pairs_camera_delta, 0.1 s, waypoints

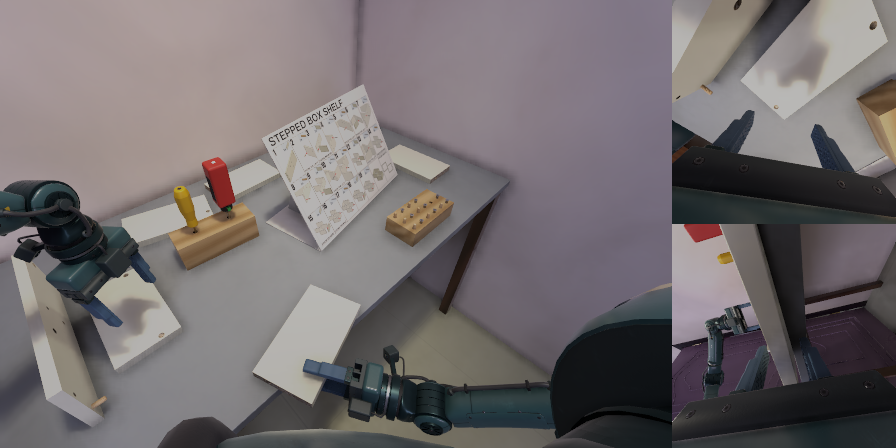R -42 265 557, -96 -17 20, 0 74 67, 44. L -358 128 549, 14 74 65, 21 -67 72, 80. Base. Head -22 42. Camera 579, 0 -74 -67

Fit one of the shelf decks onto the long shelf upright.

R: position x=+0 y=+0 z=+0 rotation rx=-0.2 ry=-0.2 rz=-0.7 grip=-44 | L: position x=+0 y=+0 z=-1 rotation rx=-0.3 ry=-0.2 rz=-0.1 | base forward=+0 left=+0 turn_left=+0.0 | head pan=+0.1 tilt=-0.5
